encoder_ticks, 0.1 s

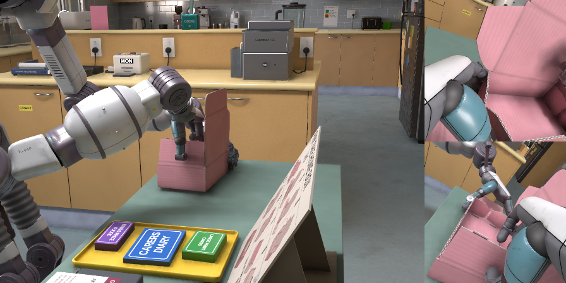R joints 32 23 -25 108 60 -78 -39, 582 -35 881, 4 12 -99, 26 96 13, 31, tips 23 20 135, 25 88 135, 8 55 93. L joints 17 31 -15 95 86 -50 2, 598 133 809, -16 -83 -54, -98 19 -1, 119, tips 19 17 149, 29 -138 146, 7 -137 153. Torso joints 540. Base. Camera 820 -1328 1269, -13 96 -26, 99 13 -2
2412,2313,1762,3277,2726,1155,1599,31,23,20,135,25,88,135,8,55,93,2244,2396,1880,3124,3029,1485,2074,119,19,17,149,29,-138,146,7,-137,153,540,0,0,2048

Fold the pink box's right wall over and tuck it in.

2413,2277,1741,3246,2700,1177,1587,28,25,24,132,25,89,135,8,54,95,2244,2392,1876,3122,3024,1487,2076,119,21,0,153,30,-131,149,7,-122,155,539,0,0,2048
